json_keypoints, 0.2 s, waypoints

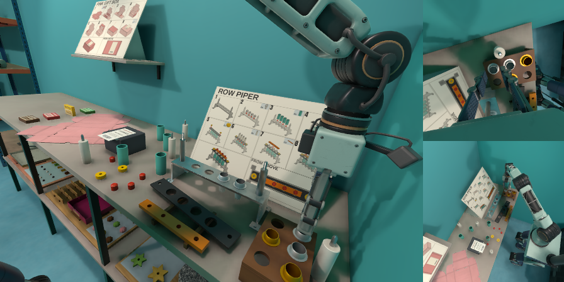R 443 -477 904, 0 0 -100, -100 1 0, 39. Base. Camera 89 -453 1165, 79 48 -39, 54 -83 8
{"arm": {"points": [443.0, -476.6, 1024.0, 472.7, -477.0, 904.1, 414.1, -476.3, 903.9]}, "base": [0.0, 0.0, 0.000]}

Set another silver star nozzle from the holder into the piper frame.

{"arm": {"points": [443.1, -476.6, 1009.0, 472.7, -477.0, 889.0, 414.1, -476.4, 888.9]}, "base": [0.0, 0.1, 0.000]}
